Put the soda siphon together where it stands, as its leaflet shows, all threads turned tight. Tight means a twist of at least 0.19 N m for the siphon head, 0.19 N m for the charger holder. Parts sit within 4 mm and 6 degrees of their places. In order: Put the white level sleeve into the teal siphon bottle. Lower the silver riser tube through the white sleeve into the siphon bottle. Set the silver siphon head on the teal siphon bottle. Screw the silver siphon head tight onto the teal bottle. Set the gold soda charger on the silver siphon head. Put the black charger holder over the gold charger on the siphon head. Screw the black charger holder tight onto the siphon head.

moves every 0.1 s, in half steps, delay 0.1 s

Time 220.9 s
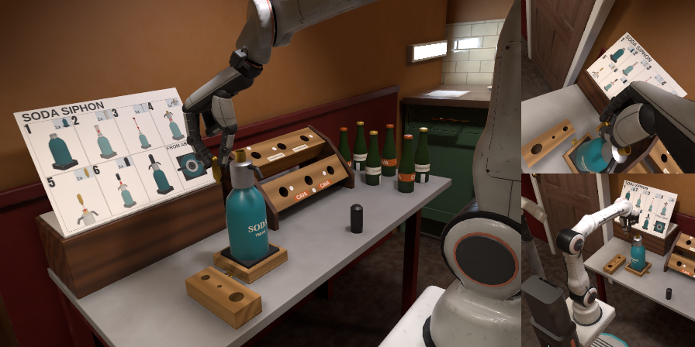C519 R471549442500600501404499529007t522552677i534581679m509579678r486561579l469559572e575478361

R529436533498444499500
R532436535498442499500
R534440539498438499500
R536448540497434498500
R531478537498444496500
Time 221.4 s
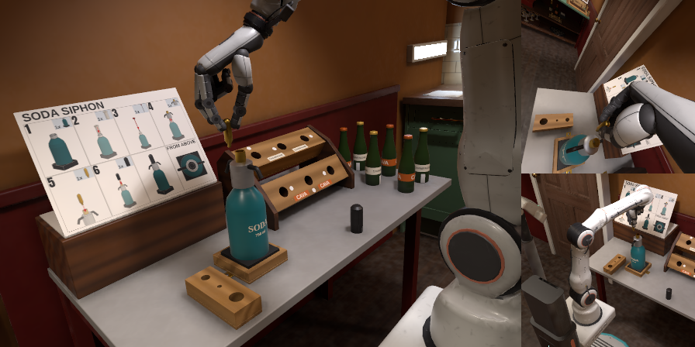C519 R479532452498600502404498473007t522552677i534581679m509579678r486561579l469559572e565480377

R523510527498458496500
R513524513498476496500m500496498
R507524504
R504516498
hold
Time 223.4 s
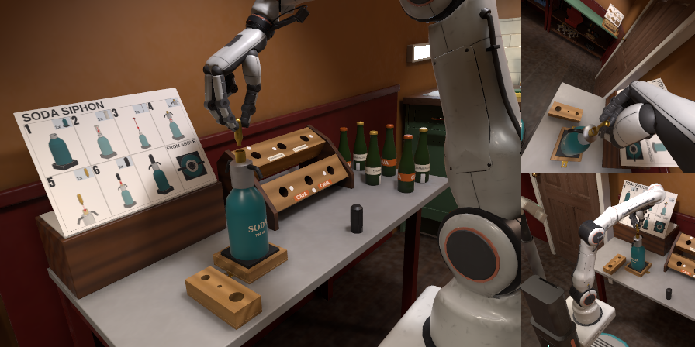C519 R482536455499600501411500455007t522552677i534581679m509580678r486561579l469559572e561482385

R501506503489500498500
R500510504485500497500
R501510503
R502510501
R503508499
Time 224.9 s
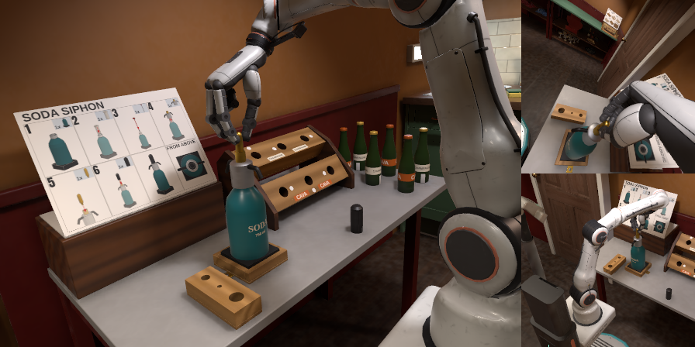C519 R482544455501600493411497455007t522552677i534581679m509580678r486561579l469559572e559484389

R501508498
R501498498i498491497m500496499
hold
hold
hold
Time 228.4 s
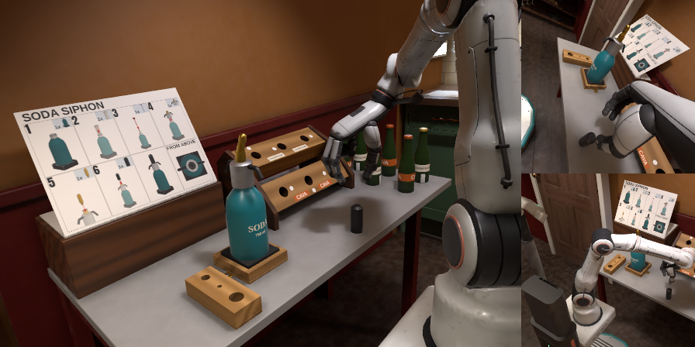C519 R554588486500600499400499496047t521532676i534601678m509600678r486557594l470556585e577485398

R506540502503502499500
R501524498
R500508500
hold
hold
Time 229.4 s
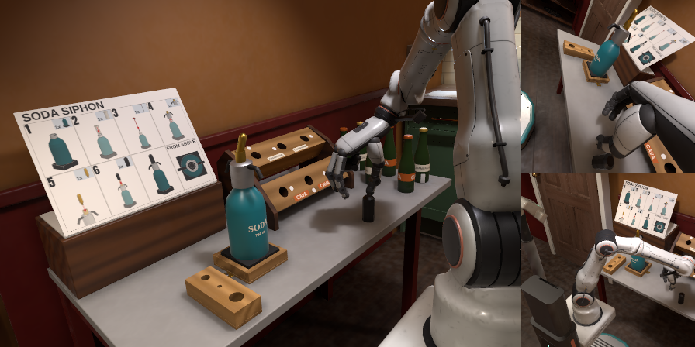C519 R555595486500600500400500497047t521532676i534601678m509600678r486557594l470556585e578486400

hold
hold
R509498508
R517496521
R532496540
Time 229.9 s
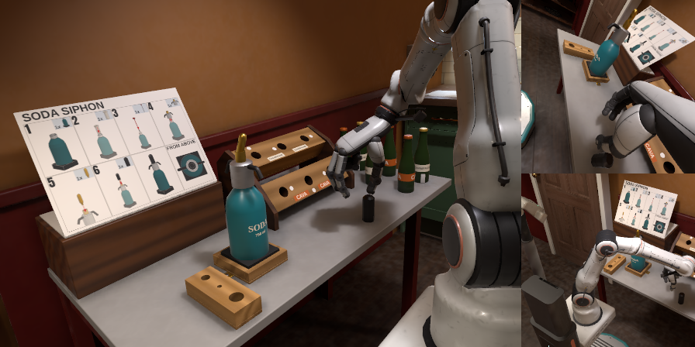C519 R557594488500600500400500497047t521532676i534601678m509600678r486557594l470556585e579487401

R543496552
R545496553
R538496544
R526500529
R514504516
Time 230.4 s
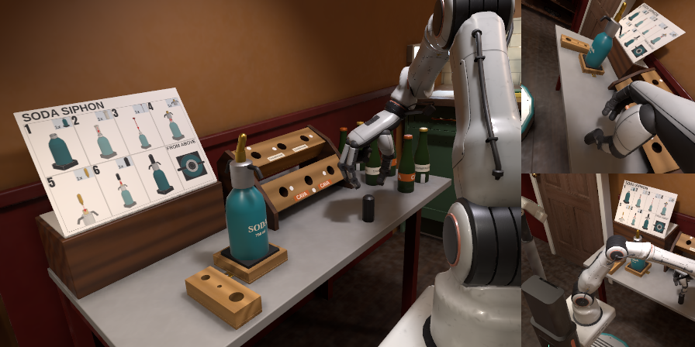C519 R567594501499600500400499497047t521532676i534601678m509600678r486557594l470556585e583494412

R504502505
hold
hold
hold
hold
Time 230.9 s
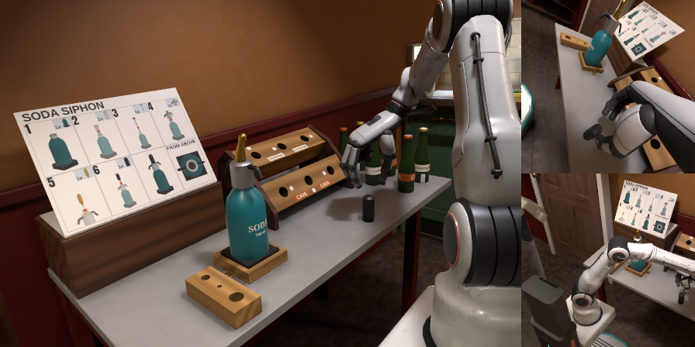C519 R567594502500600500400500497047t521532676i534601678m509600678r486557594l470556585e583494413

hold
hold
R498498499
hold
hold
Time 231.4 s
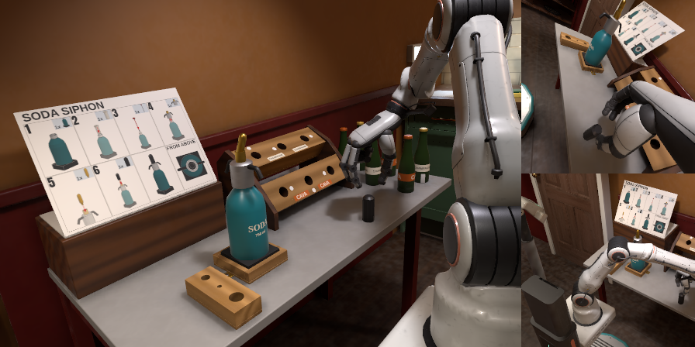C519 R567594502500600500400500497047t521532676i534601678m509600678r486557594l470556585e583494413

R499498497
hold
hold
hold
hold
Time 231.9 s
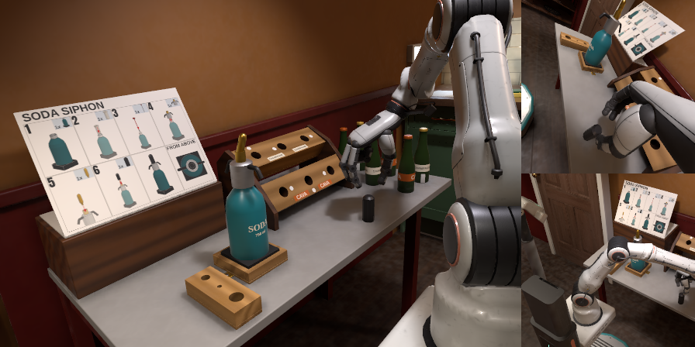C519 R567594502500600500400500497047t521532676i534601678m509600678r486557594l470556585e583494413

hold
hold
R499510497
R499524497
R501538498
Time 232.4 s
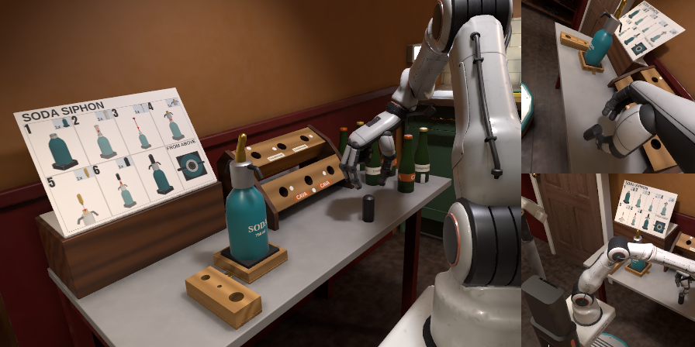C519 R567597501500600500400500497047t521532676i534601678m509600678r486557594l470556585e583495413

R501544498t500502500i500498500m500497500
R499544497t500504500i500496500m500495500
R499538497t500504500i500496500m500495500
R501526498t500504500i500496500m500495500
R501518498t500503500i500496500m500495500
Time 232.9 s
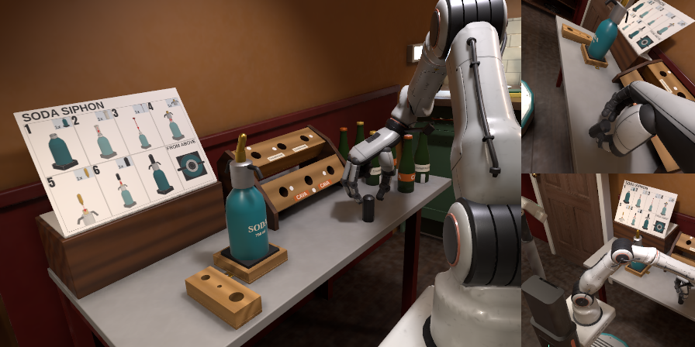C519 R567608502500600500400500497038t521536676i534596678m509595678r486557594l470556585e584497417

R499508497t500503500i500496500m500495500
Rt500503500i500496500m500495500
Rt500503500i500496500m500495500
Rt500504500i500496500m500498500
Rt500499500i500496500m500500499
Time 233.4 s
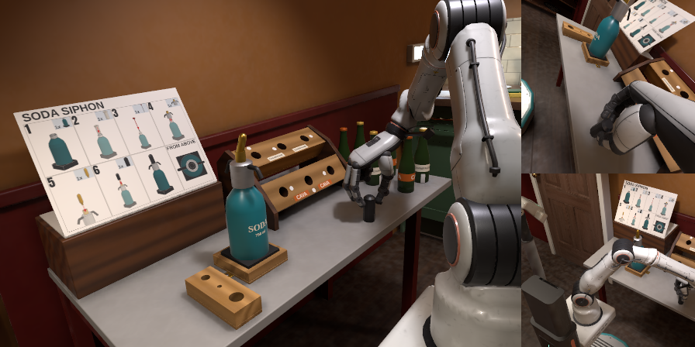C519 R567609501500600500400500497029t522539677i534590678m509589679r486557594l470556585e584498417

Ri500495500
Rt500502500i499500500m500498499
Rt500509498i499499499m500496499r500500499l501500499
R501496498t501512498i499499499m500495499r500500496l501500496
R501484498t500509498i500497499m500496499
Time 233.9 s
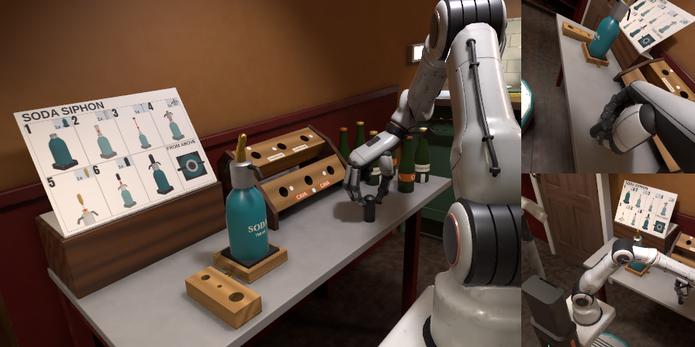C519 R567609501500600500400500497027t522541676i533588678m509589678r486557592l470556583e584498417

R498468499t500509498i500496499m500495498r500500496l501501496
R492440495t500510498i499495499m500493498r500500496l501501496
R482420488501498498500t501510498r500500496
R465408480501494498500r499501496l500501497
R450408470500492500500t501513497m499493497r499501496l500501497
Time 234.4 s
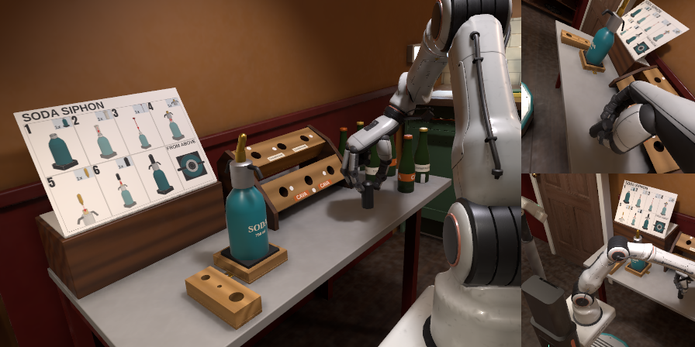C519 R563593499500600501400500495026t521541677i533588678m509588678r486557586l470557577e581492410

R441412466497492501500t501514496i500495498m499492496r500501496l500501497
R434416462497490501500t501515496i499494498r500501496l500501497
R430422462497490501500
R427426458499490502500r499502498l500501498
R427428458499490502500
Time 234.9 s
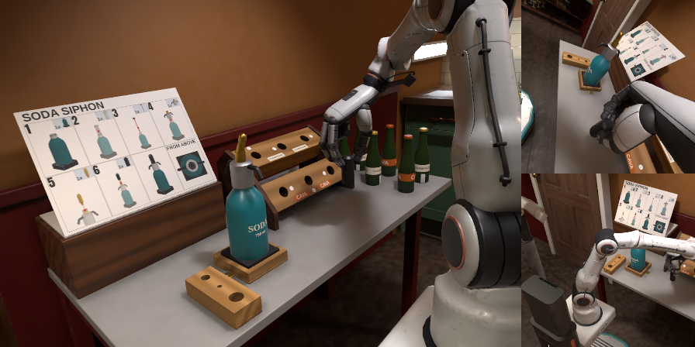C519 R546571490500600501401500486025t521541676i533588678m508588678r486558581l469559573e575485398

R426428457499488502500
R425430458497488501500r500502499
R423432457497488501500
R423432457499490502500
R425432458499490502500
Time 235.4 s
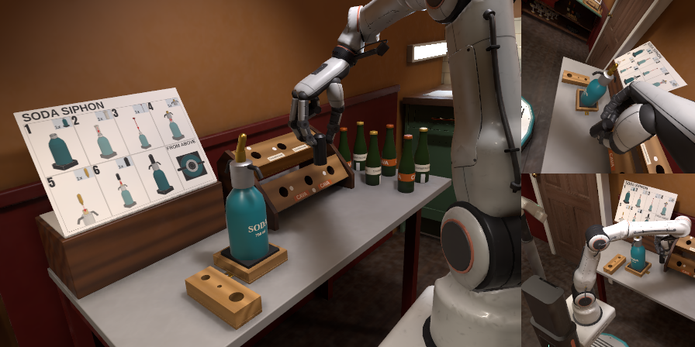C519 R526552479501600501403501476025t521541676i533588678m508588678r486561579l469559572e570482389

R425432458499490502500
R423432457499488502500
R426432457499488502500
R427432458499490502500
R425432458499490502500
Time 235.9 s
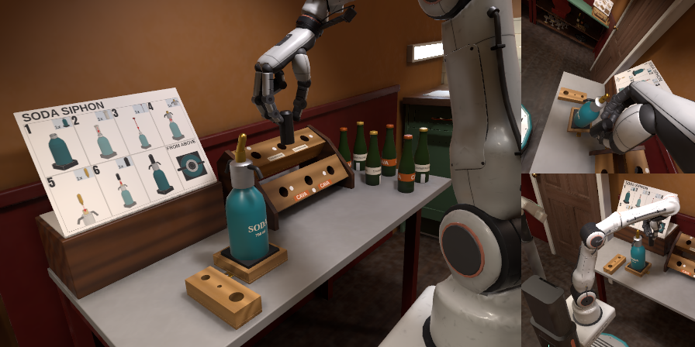C519 R505534467501600501406501466025t521541676i533588678m508588678r486561579l469559572e566481386

R423434457499488502500
R426442457499488502500
R431452460499490502500
R439472465499492502500
R454496472499494502500
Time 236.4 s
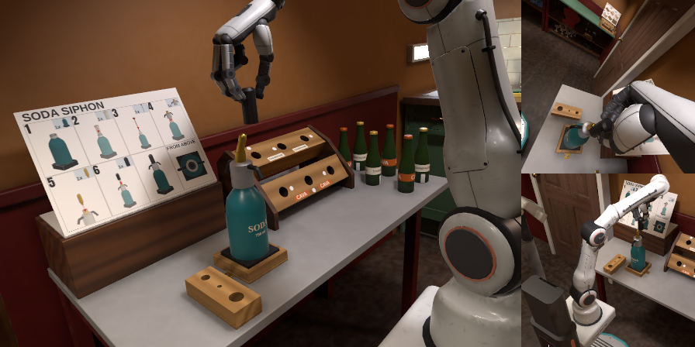C519 R485520457501600500410501457025t521541676i533588678m508588678r486561579l469559572e560483388

R475512484501496503500
R492516495
R501510498
R503502499499500502500
R503498499
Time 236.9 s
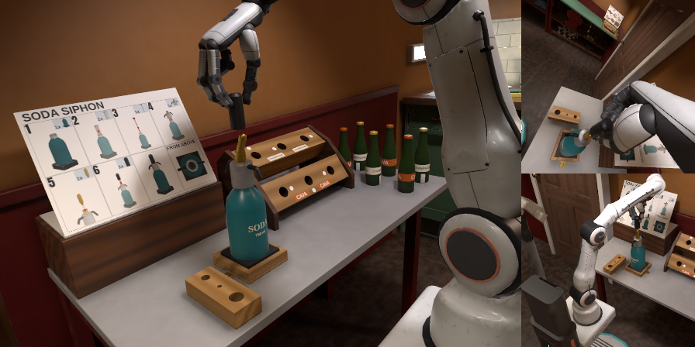C519 R482523454500600500411501455025t521541676i533588678m508588678r486561579l469559572e560483387

hold
hold
hold
R503498499
R504498500
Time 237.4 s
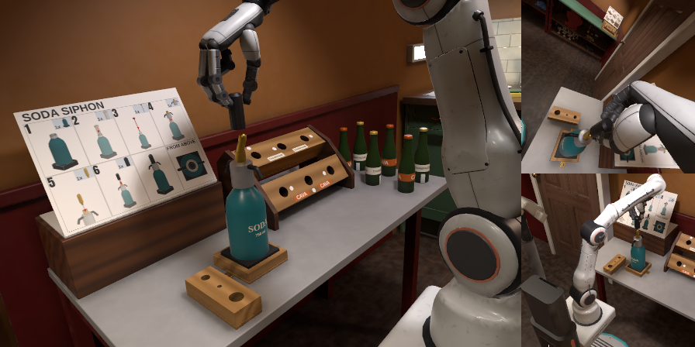C519 R482523455500600500411500455025t521541676i533588678m508588678r486561579l469559572e560483387

hold
hold
hold
hold
hold
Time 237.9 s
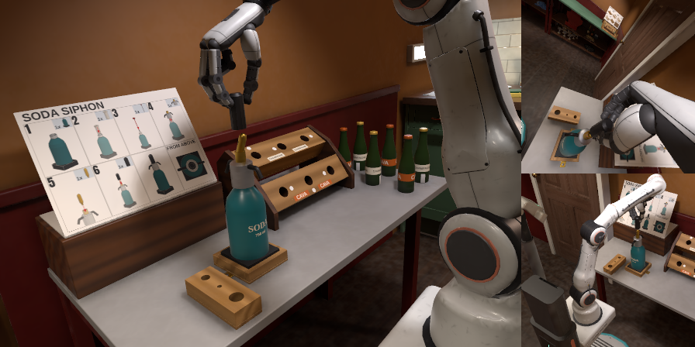C519 R482523455500600500411500455025t521541676i533588678m508588678r486561579l469559572e560483387

hold
hold
hold
R504500498
R508502498501500503500
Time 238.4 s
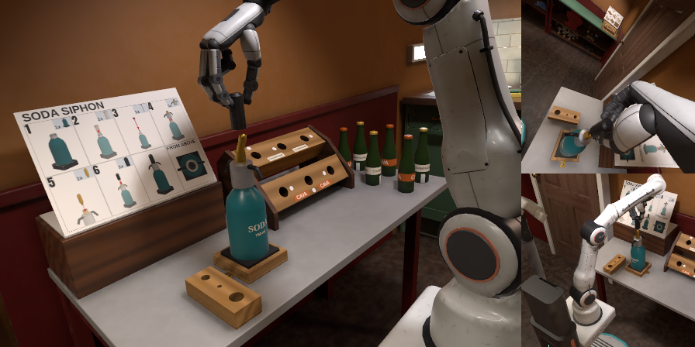C519 R482524455500600500411500455025t521541676i533588678m508588678r486561579l469559572e560483387

R511504498
R511506498
R507508500502500501500t500514497i500495499m500492497
R504510500
R504510498t500511498i500496499m500493498
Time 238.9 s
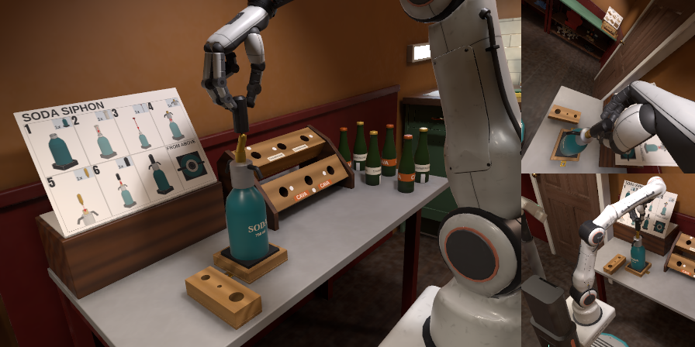C519 R484526455499600501411499455025t521541677i534588678m508588678r486561579l469559572e561482385

R502510497t500509498i499497499m500494498
R501508498
R500508500
R500508500
R498508499
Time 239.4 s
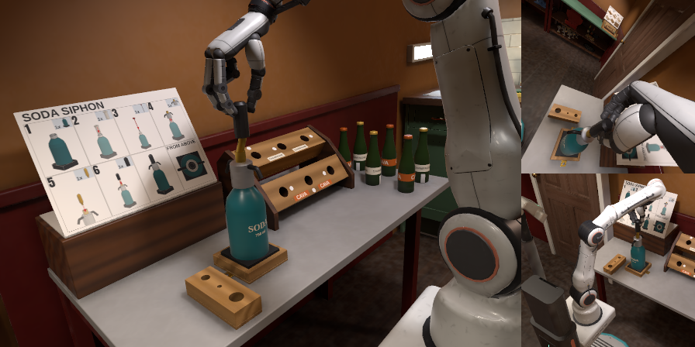C519 R483529455499600501411499455026t521541677i534588678m508588678r486561579l469559572e561482385

R497506498
R494504498
R493502500
R491498499
R491498499
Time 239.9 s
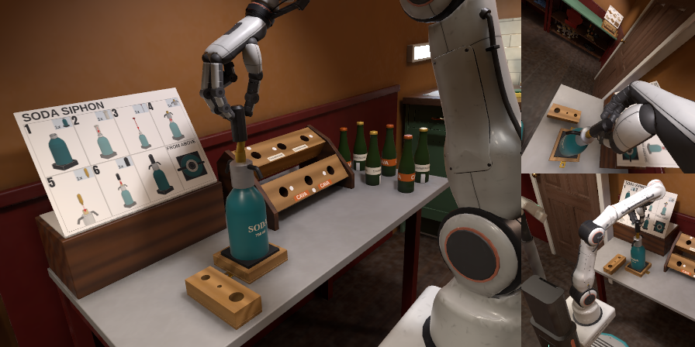C519 R481530455499600501411499455026t521541677i534588678m508588678r486561579l469559572e561482386

R494498498
R496498500
hold
hold
hold
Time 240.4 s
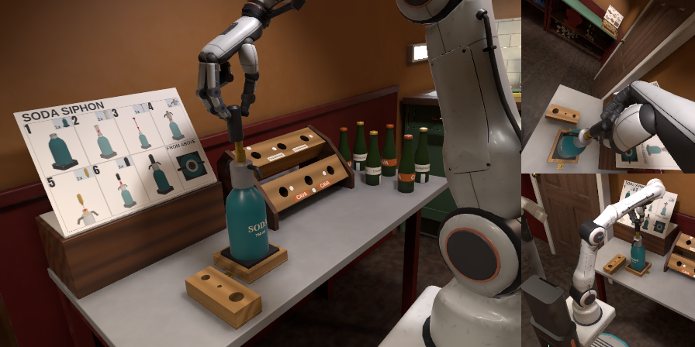C519 R480530455499600501411499455026t521541677i534588678m508588678r486561579l469559572e560482386

R506498499
R508498498
R508500498
R507502497
hold
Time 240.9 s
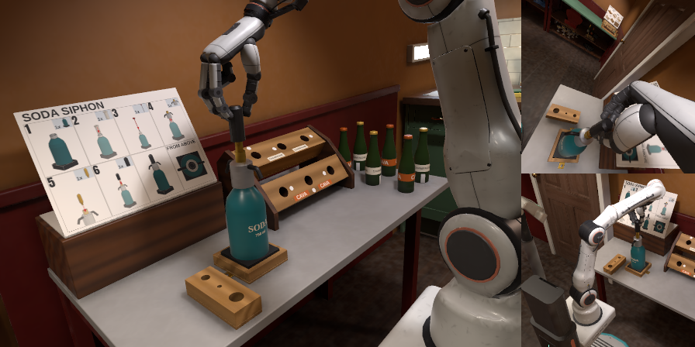C519 R481530455499600501411499455026t521541677i534588678m508588678r486561579l469559572e561482385

hold
R503498499t501510498m500493497
hold
hold
hold
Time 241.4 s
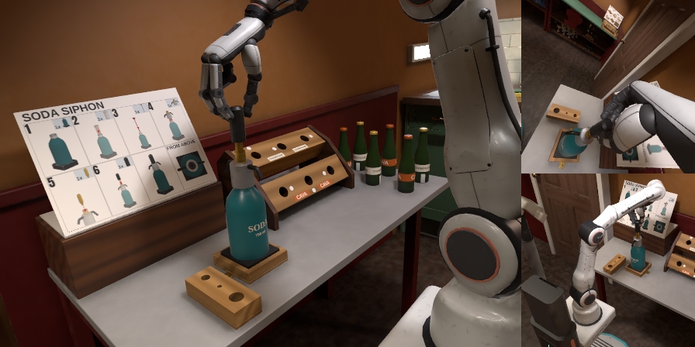C519 R481530455499600501411499455026t521541677i533588678m509588678r486561579l469559572e561482385

hold
hold
hold
R501508498
R501518498
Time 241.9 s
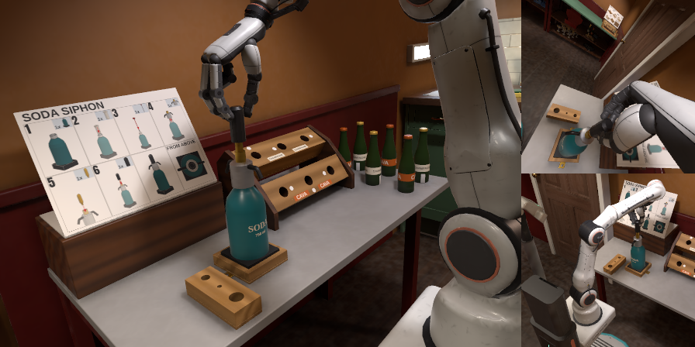C519 R481531455499600501411499455026t521541677i533588678m509588678r486561579l469559572e561482385

R501522498
R501516498
R501508498
hold
hold
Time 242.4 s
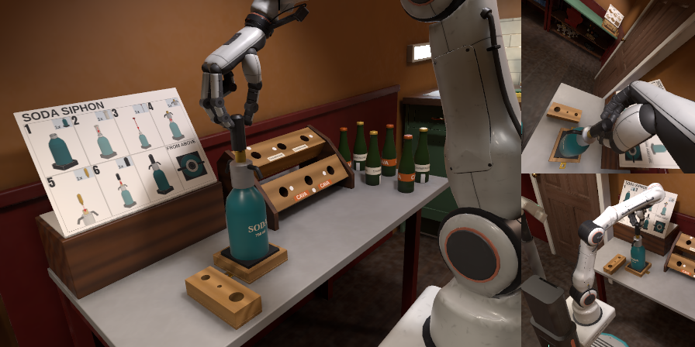C519 R481535455499600501411499455026t521541677i533588678m509588678r486561579l469559572e561482385

hold
hold
hold
hold
hold
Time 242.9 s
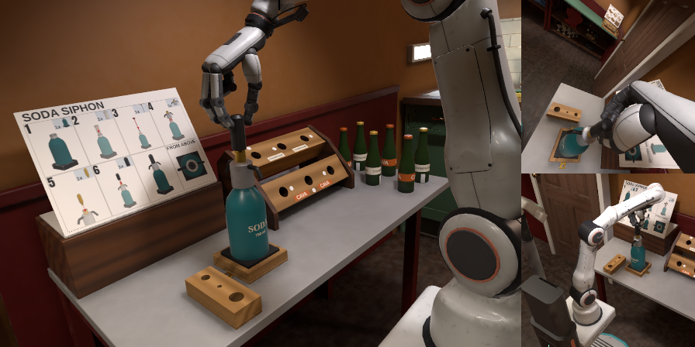C519 R481535455499600501411499455026t521541677i533588678m509588678r486561579l469559572e561482385

R503498499498500499500
R503500499t502510497
R500502500499500497500
hold
R501500498
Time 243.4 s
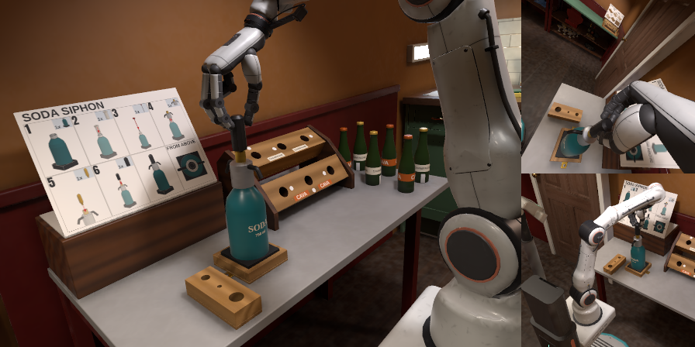C519 R481535455500600500411500455026t522541676i534588678m509588678r486561579l469559572e560482386

hold
hold
hold
R502502501
R502506501
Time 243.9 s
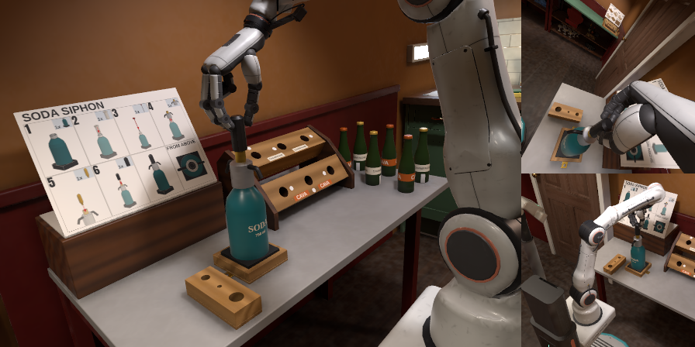C519 R481536455500600500411500455026t522541676i534588678m509588678r486561579l469559572e560482386

R502510501
R503510499
R503508499
R504508498
R502508497
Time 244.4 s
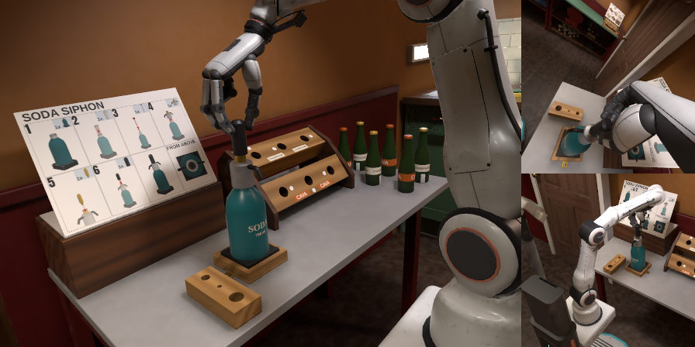C519 R481539455500600500411500455026t522541676i534588678m509588678r486561579l469559572e560482386

R501508498
R501506498t500510498
R503508499
R503508499
R503508499
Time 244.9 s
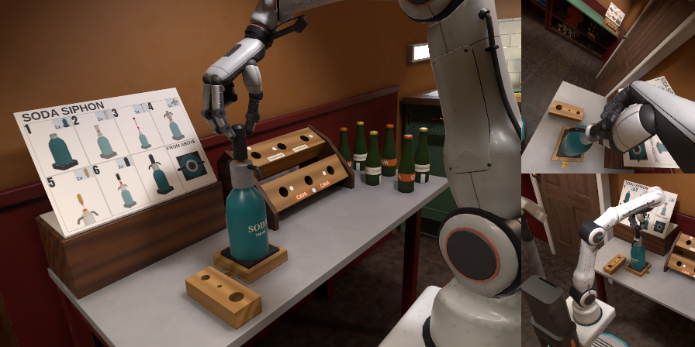C519 R481541455500600500411500455026t522541677i534588678m509588677r486561579l469559572e561482385

R503498499
Rt500512497i500496499m500493497
hold
hold
Rm500492497
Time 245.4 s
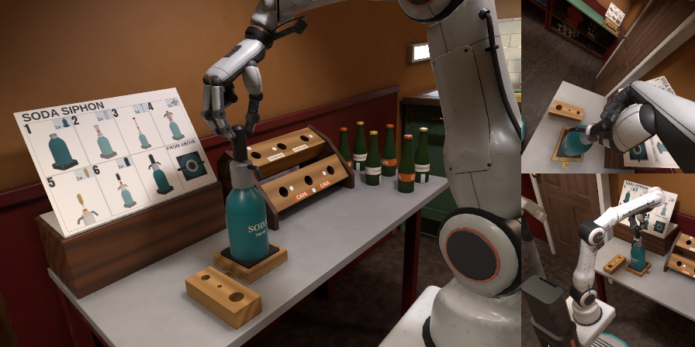C519 R481541455500600500411500455025t522541676i534588678m509588677r486561579l469559572e561482385

hold
Rt499511497m500493497
R503500499500508500500t499509498i499498499
R503500499500522500500t499508498
R503500499502542501500t500509498
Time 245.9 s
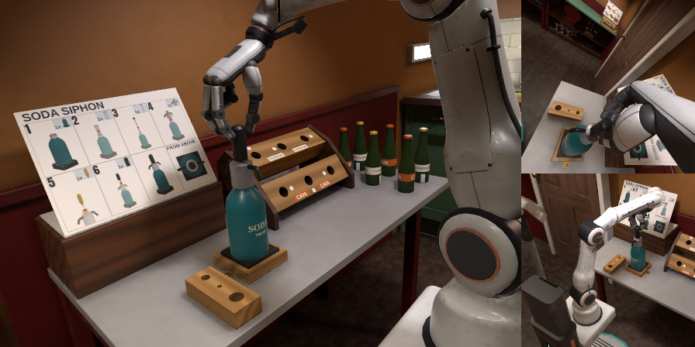C519 R481541455500600500408500462026t521541676i534588677m509588677r486561579l469559572e562481383

R503502499502564501500t501510498i499497500
R503500499502576501500t501511497i499496499
R504500500502576501500m499492497
R504500500502572501500
R504500500503566502500t501510498
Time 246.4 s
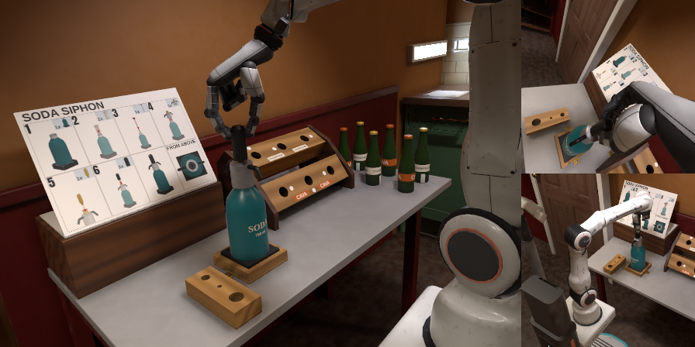C519 R481541455501600499403501525025t521542676i534588678m509588677r486561579l469559572e571478366

R504500500504562500500
R504500500503560499500
R503500499502558501500
R503500499502556501500
R503500499501556498500
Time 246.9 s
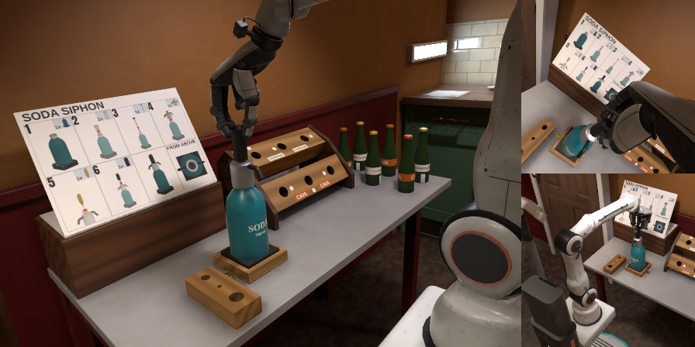C519 R482541455499600499431500573025t522542676i534589678m508588677r486561579l469559572e578478358

R504502500501556498500
R504502500501558498500
R503502499501564498500
R503502499501572498500
R503502499499580497500
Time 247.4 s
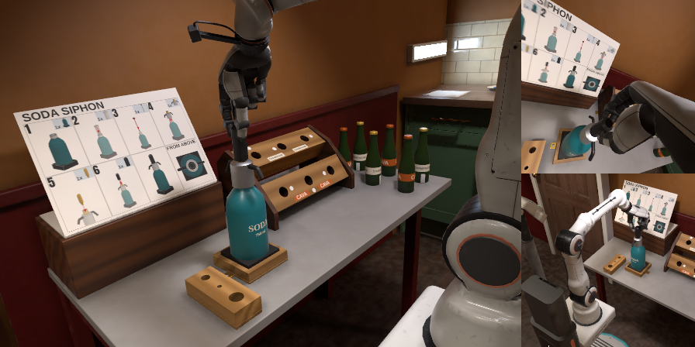C519 R482541455499600500483500599025t522542676i534589678m508588677r486561579l469559572e576478361

R504502500498590499500
R503502499498596499500
R504502498499594497500
R504502498498592496500
R502502497497586498500
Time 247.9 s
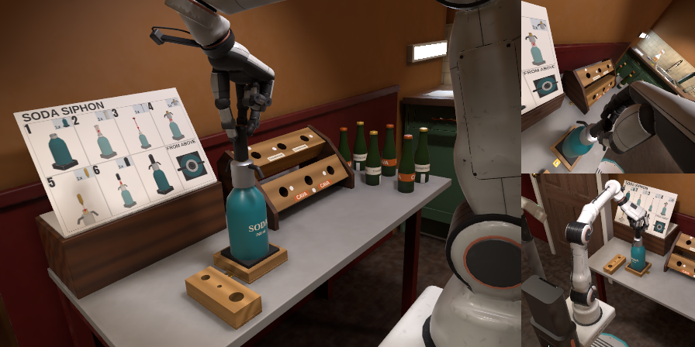C519 R482541455498600502563500577025t522541676i534588678m508587677r486561579l469559572e556480373

R502502497497582498500t499509498m500495498
R504502498497562498500t500503499i500499499m500498499
R503502499496542500500t501500500i500501500m500501500
R504502498496510500500t501500500i500502500m500502500
R503502499494480501500t501500500i500503501m500503501
